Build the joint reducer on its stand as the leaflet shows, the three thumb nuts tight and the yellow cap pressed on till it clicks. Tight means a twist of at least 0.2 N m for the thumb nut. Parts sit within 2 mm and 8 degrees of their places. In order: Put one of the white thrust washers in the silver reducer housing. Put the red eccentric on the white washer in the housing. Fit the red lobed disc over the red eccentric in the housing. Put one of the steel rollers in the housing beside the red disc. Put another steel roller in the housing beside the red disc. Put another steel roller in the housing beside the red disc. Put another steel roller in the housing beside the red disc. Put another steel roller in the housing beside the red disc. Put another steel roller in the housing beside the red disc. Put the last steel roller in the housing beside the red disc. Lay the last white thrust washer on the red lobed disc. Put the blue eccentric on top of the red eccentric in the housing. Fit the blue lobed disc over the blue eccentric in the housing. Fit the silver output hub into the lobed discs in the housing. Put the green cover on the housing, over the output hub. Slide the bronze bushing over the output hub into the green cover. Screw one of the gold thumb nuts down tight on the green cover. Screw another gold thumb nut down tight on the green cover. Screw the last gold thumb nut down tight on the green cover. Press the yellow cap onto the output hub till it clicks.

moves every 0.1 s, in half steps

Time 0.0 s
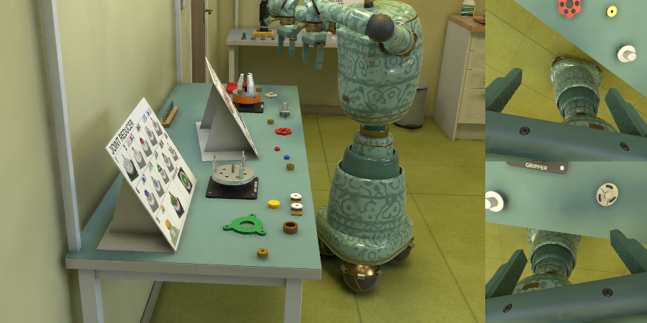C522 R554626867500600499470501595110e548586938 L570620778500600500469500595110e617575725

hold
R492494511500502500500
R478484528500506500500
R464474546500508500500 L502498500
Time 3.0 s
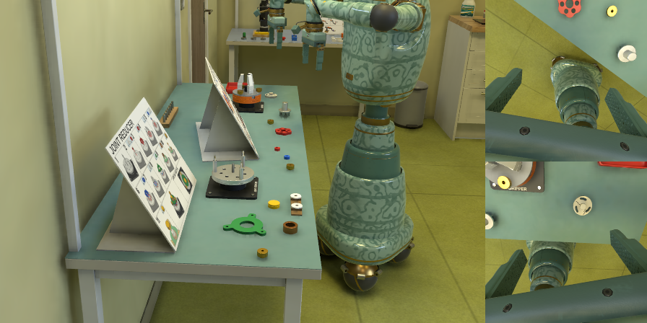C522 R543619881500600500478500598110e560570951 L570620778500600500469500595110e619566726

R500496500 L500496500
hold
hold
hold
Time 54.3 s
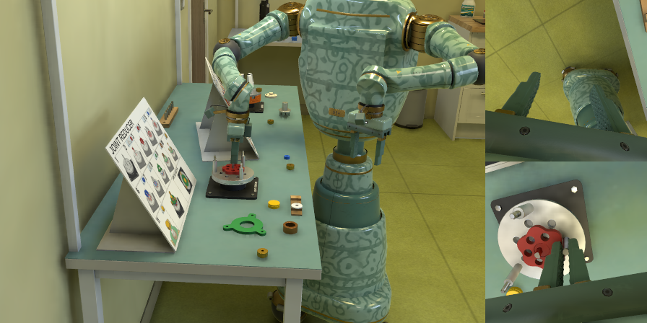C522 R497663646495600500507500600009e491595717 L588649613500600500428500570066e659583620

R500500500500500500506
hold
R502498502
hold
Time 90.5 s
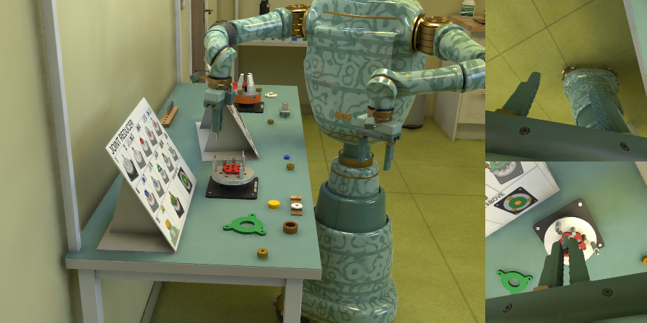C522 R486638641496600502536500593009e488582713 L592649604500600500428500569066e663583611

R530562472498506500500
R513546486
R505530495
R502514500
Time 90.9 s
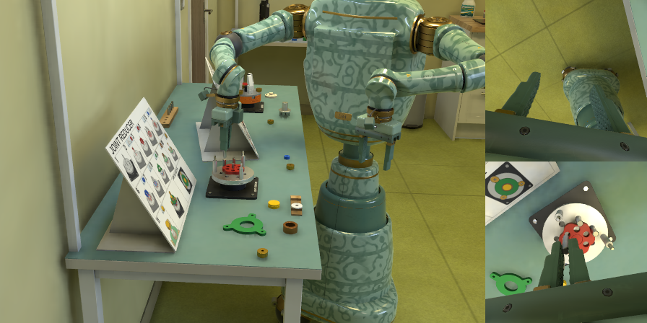C522 R491649637497600501538500592009e492588708 L592649604500600500428500569066e663583611

R500504502
hold
hold
hold
R496498499
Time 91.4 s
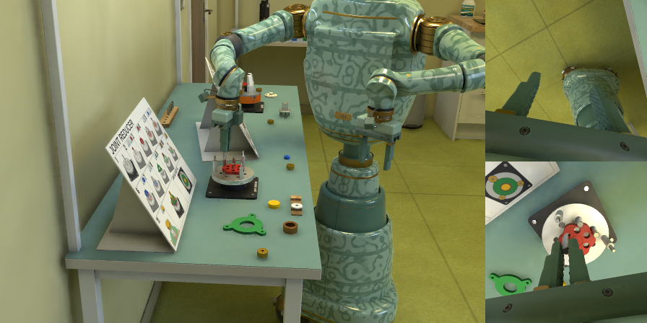C522 R491650637497600501538500592009e492589708 L592649604500600500428500569066e663583611

R492500498
R488500498
R488500498500500502500
R492502498
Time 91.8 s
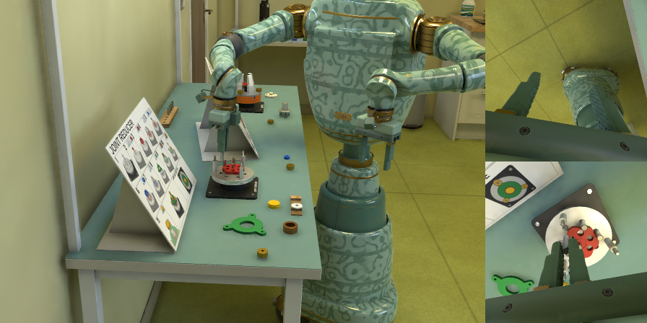C522 R489650636496600501538500592009e493588708 L592649604500600500428500569066e663583611

R498506500
R500510502
R500510502
R500510502
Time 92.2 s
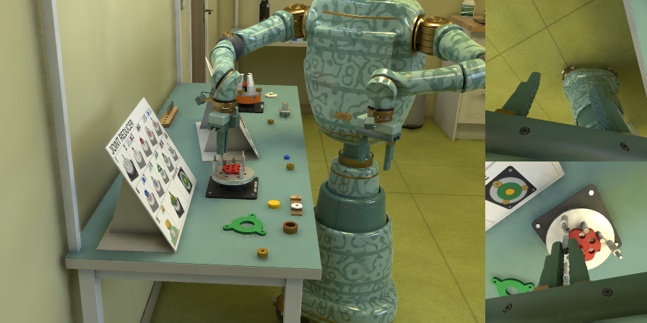C522 R488652636496600501538501592009e493589708 L592649604500600500428500569066e663583611

R502510500
R502510500
R502510500
R502512500
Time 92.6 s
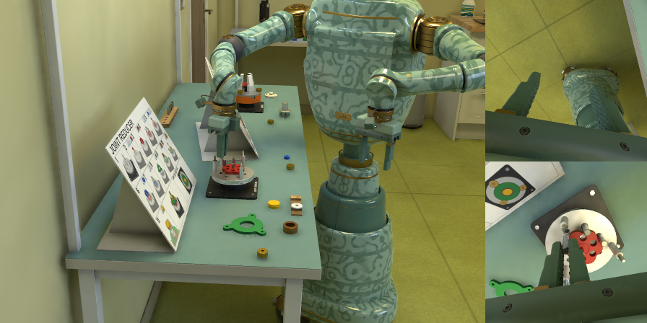C522 R488654636496600501538501592009e494591707 L592649604500600500428500569066e663583611

R502512500
R500508500
R500504500
R500504502
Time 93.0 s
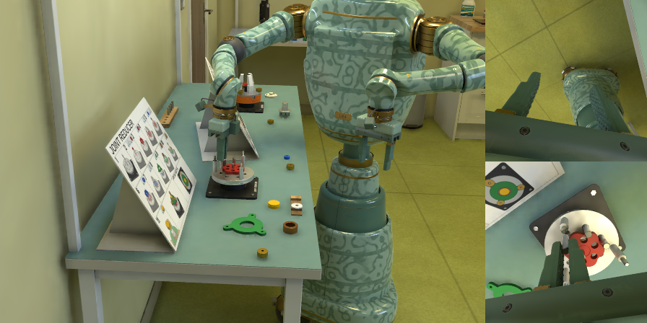C522 R488656636496600501538501592009e494592707 L592649604500600500428500569066e663583611

R500504502
R500504502
R502506500
R502508500
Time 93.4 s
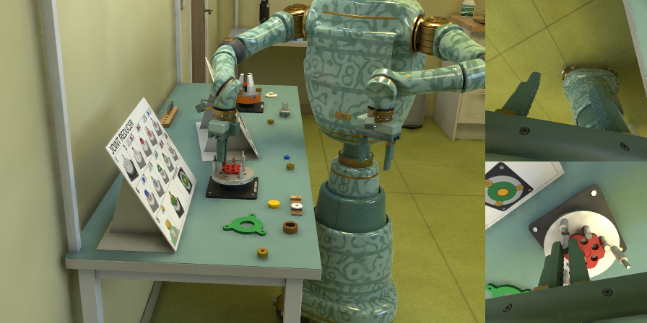C522 R488658636496600501538501592009e494592707 L592649604500600500428500569066e663583611

R502510500
R500510502
R500510502
R500510500
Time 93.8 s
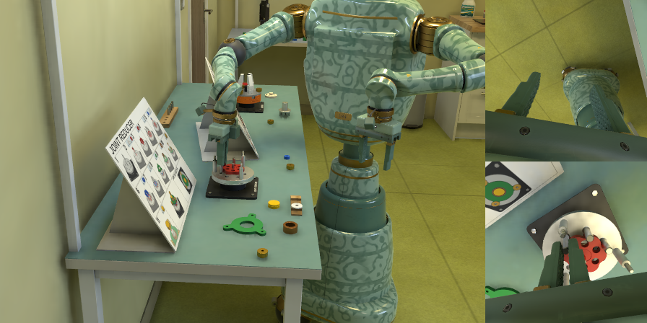C522 R488660636496600501538501592009e495594707 L592649604500600500428500569066e663583611

R502510500
R502510500
R502514500
R502508500
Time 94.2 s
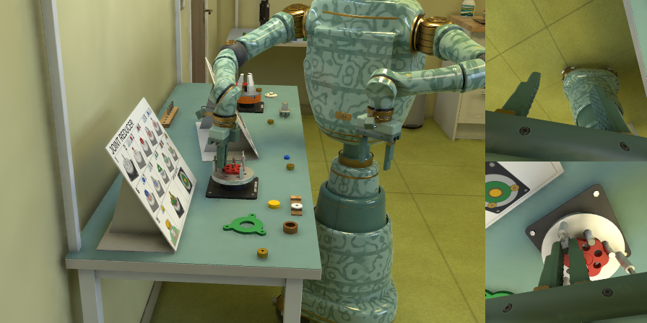C522 R488663636496600501538501592009e496595707 L592649604500600500428500569066e663583611

R502502500
hold
hold
R502500500500500500510
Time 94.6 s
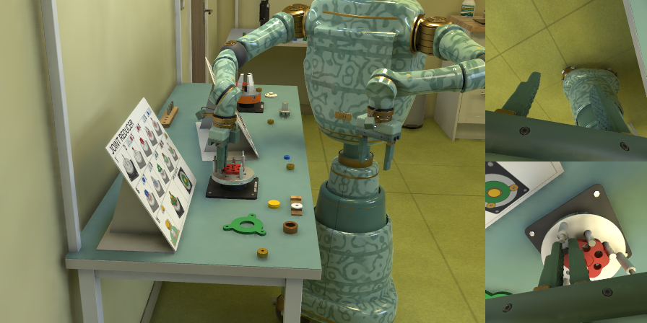C522 R488663636495600501538501592010e496595707 L592649604500600500428500569066e663583611

R502500500500500500506
hold
hold
hold
hold
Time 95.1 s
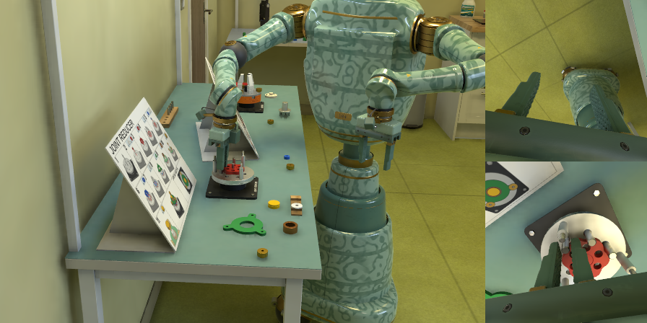C522 R488663636496600501538501592015e496595706 L592649604500600500428500569066e663583611

R500474502
R495446505
R480420518500496498500
R462408537500492498500
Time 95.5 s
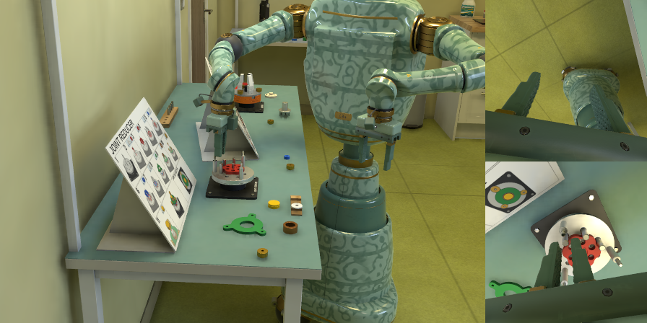C522 R486651638496600501536501593015e492590709 L592649604500600500428500569066e663583611

R438408561500490498500
R420422577501486496500e448458573
R412430586501484496500e454466582
R412432588501484496500
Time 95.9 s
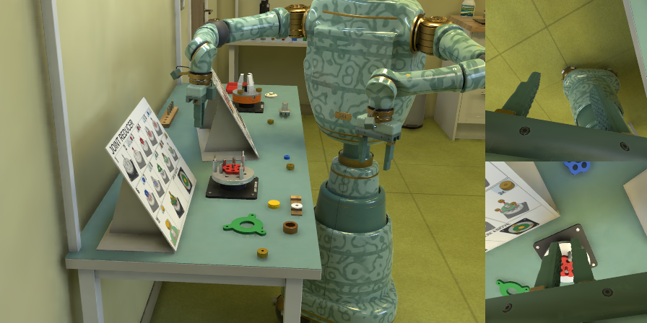C522 R469634654497600500526501596015e481580724 L592649604500600500428500569066e663583611

R412434586501484496500
R412432586502484498500
R412432586502484498500
R417436583501484496500
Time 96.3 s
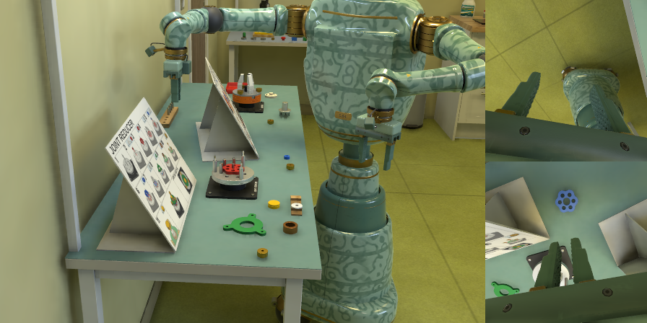C522 R450620672499600500514500599015e476571738 L592649604500600500428500569066e663583612

R426444572501486496500
R441456557502490498500
R459468540502494500500
R474478525500496500500
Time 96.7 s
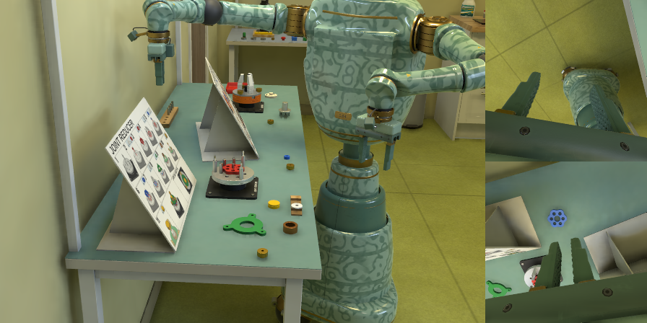C522 R439612682500600500507500600015e475566745 L592649604500600500428500569066e663583612

R487488514
hold
R500500502
hold
hold
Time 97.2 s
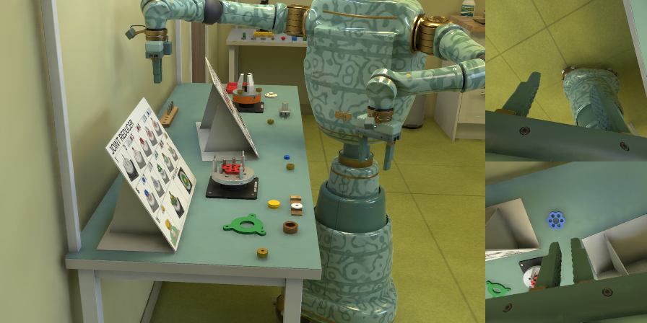C522 R438611684500600500507500600015e475565745 L592649604500600500428500569066e663583611

B497498500
B491494500
B485490500
B479486500
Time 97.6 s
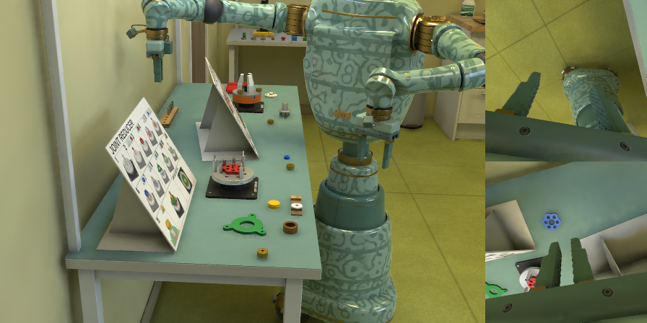C522 R438611689500600500507500600015e475565749 L592649609500600500428500569066e663583616

R501498504 B473482500
B468479500
B463476500
B460474500
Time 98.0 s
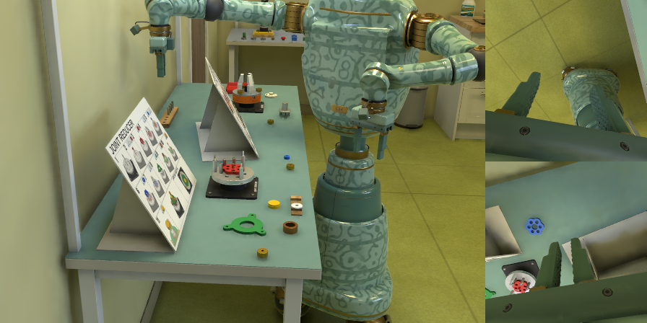C522 R438611706500600500507500600015e476565765 L593649626500600500428500569066e664583631

B457471500
B455470500
B453469500
B453469499
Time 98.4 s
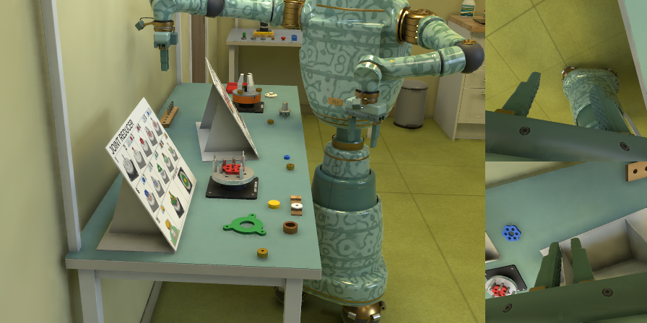C522 R439611729500600500507500600015e476565788 L593649650500600500428500569066e664583654

B453469499
B456471500
B458472500
B461474500
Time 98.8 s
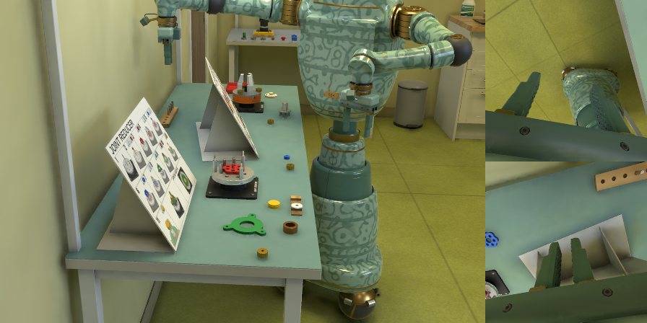C522 R439611752500600500507500600015e476565811 L593649672500600500428500570066e664583677

B465477500
B469480500
B475483500
B481487500
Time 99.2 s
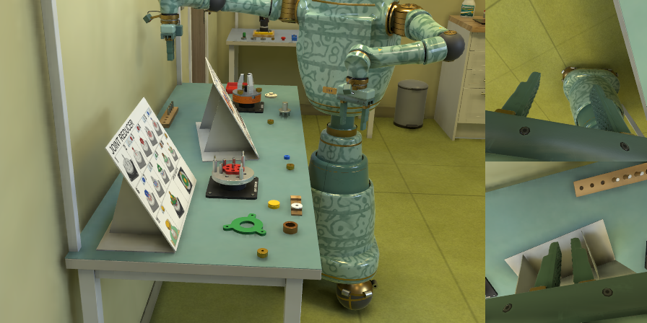C522 R440611767500600500507500600015e477565827 L594648687500600500428500570066e665583693

B487491500
hold
hold
hold
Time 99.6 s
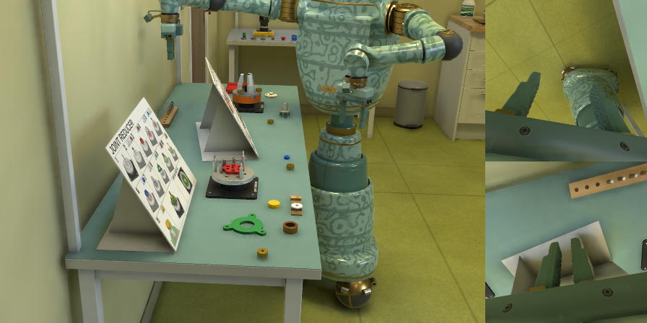C522 R440611769500600500507500600015e477565831 L594649689500600500428500570066e665583697

hold
hold
hold
hold
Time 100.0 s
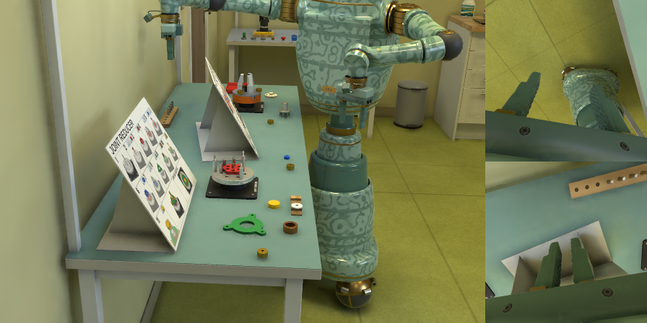C522 R440611769500600500507500600015e477565831 L594649689500600500428500570066e665583697

R497520514500500500507
R495544534500500502500
R490576557
R487596571500500502500
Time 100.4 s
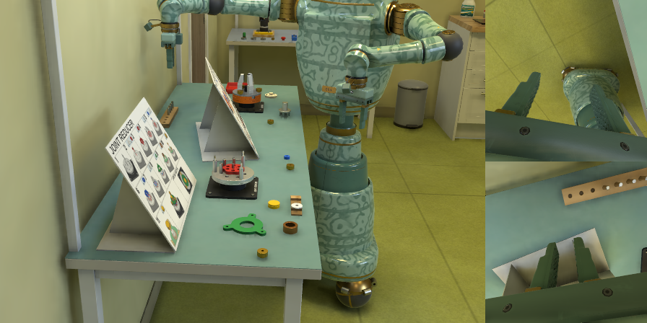C522 R438623777499600500507500600022e476569838 L594649689500600500428500570066e665583697

R485610581501500504500
R487612581
R487612583500500502500
R486608579499500504500
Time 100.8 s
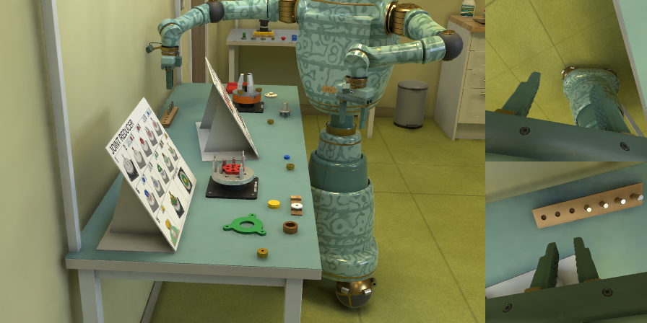C522 R434647794497600500508500600022e476579852 L594649689500600500428500570066e665583697

R488596567
R491580551500500502500
R495558534
R498538518
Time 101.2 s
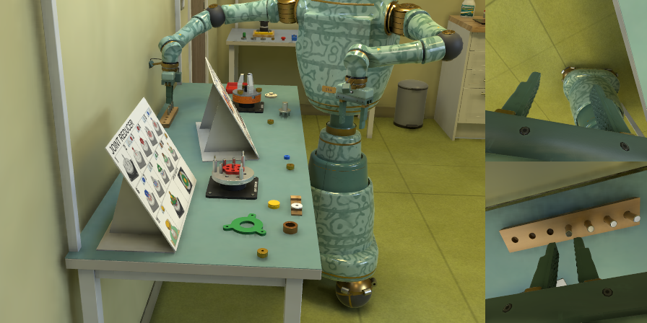C522 R432663804495600500508500600022e478584857 L594649689500600500428500570066e665583697

R498516508
hold
hold
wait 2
R498518502
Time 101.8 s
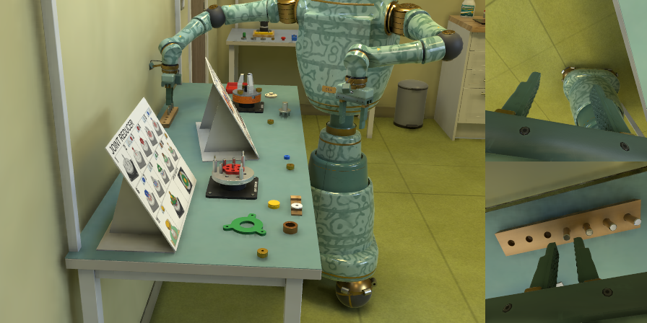C522 R432664804495600500508500600022e478585858 L594649689500600500428500570066e665583697

R493534505502500502500
R495538503
R498528502
R502516502
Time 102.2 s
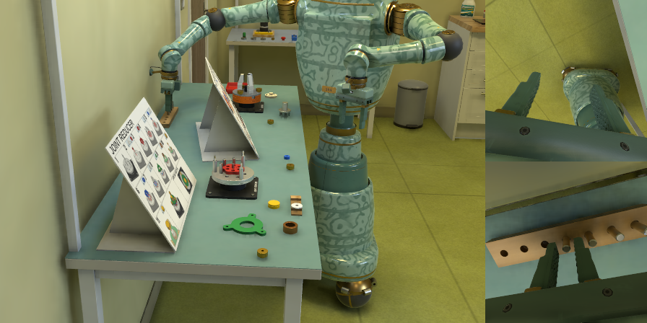C522 R431672805494600501508499600022e478588855 L594649689500600500428500570066e665583697

R502504500
hold
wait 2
R500498500500500500478
hold
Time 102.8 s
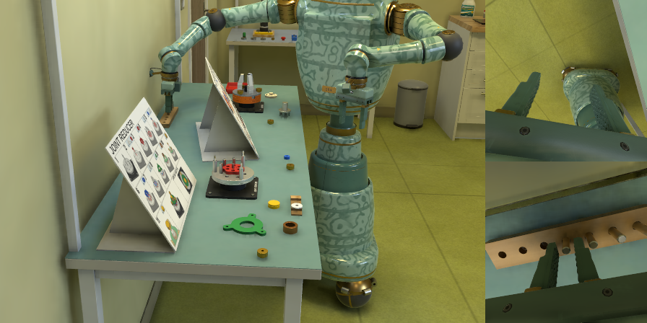C522 R431672805494600501508500600017e478589855 L594649689500600500428500570066e665583697

hold
hold
R502496500
R502476500
R503450496
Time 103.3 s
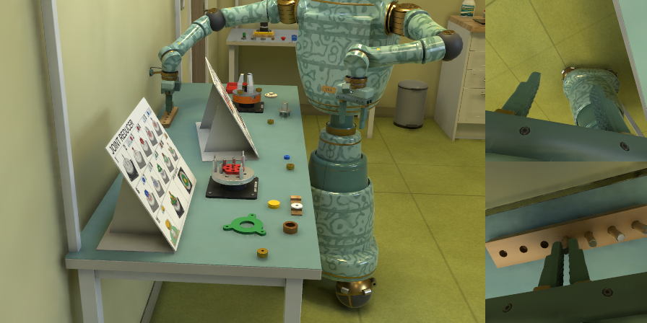C522 R431670805494600501508500600009e478588856 L594649689500600500428500570066e665583697

R509422477
R517402457
R525392438
R529392428
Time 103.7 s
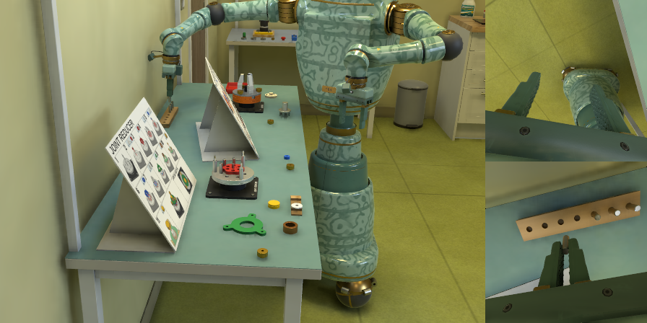C522 R434651797494600501508500600009e477581856 L594649689500600500428500570066e665583697

R533392423
R533392423
R532394427
R529398428500498500500
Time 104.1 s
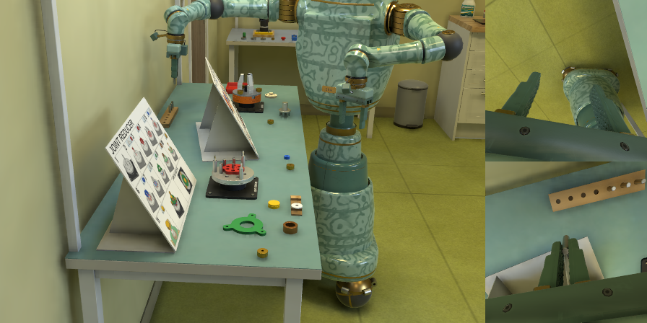C522 R441628781494600501508500600009e475574846 L594649689500600500428500570066e665583697

R525412440
R520428451
R516450464
R511470478
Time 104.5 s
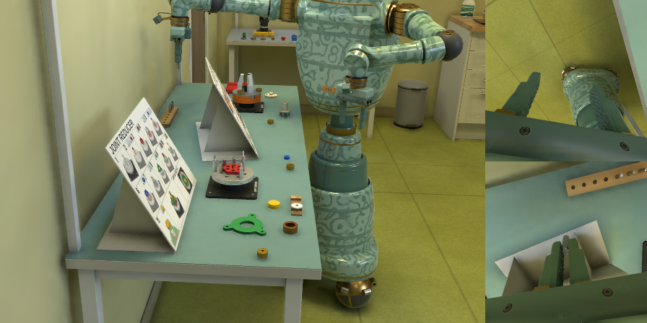C522 R446613770494600501506500600009e476567837 L594649689500600500428500570066e665583697

R504484491
hold
hold
hold
hold
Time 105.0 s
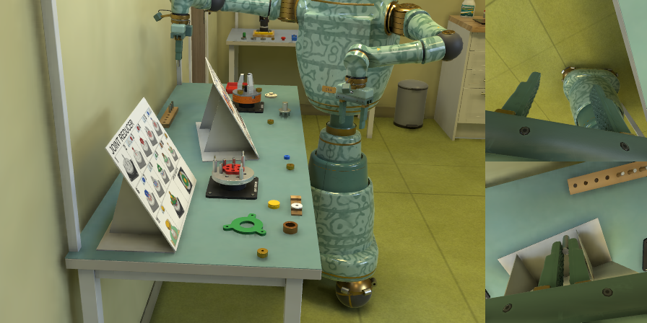C522 R446611769494600501507500600009e476566835 L594649689500600500428500570066e665583697

B502501500
B504502500
B506504500
B508505500
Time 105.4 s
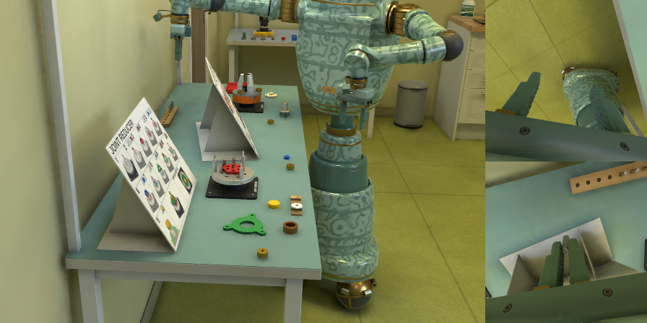C522 R446611767494600501507500600009e476566834 L593649687500600500428500570066e665583695

B510506500
B512507500
B514509500
B516510500
